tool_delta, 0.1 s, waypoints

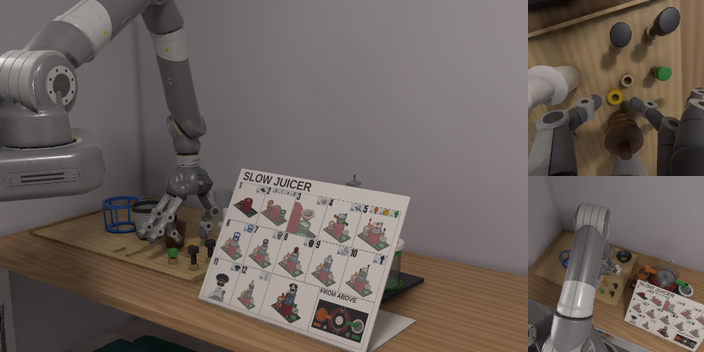R -196 538 1698, 1 100 -8, -83 -4 -56, 48, tips 0 -37 175, 30 122 159, 0 34 178, -30 123 158. Base. Camera 595, 0 22 97, 100 2 0

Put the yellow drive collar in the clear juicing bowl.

R500500501501500501501t500500500i500503497m500500500r500502498 B500500500
